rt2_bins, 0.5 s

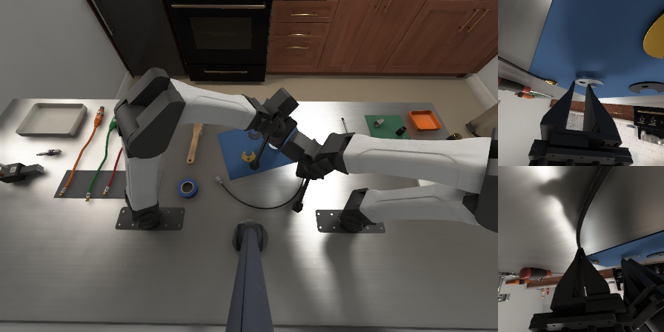R 210 -178 877, 55 -13 -83, 20 98 -2, 3. L 321 -97 883, 40 -46 -80, 70 71 -6, 22. Camera -95 1 1487, 48 1 -88, 1 -100 0

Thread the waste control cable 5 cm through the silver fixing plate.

0 112 142 152 137 107 137 255 126 133 151 120 204 142 216
